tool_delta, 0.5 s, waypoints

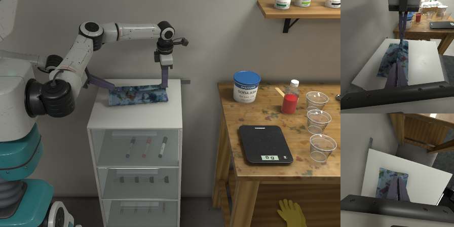R -23 802 1345, -2 99 11, 14 12 -98, 5. L -254 797 1305, 76 58 30, 37 -1 -93, 4. Camera 1095, 0 58 81, 100 0 0

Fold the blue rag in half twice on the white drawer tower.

R499458547507501500495 L469456532509501494496
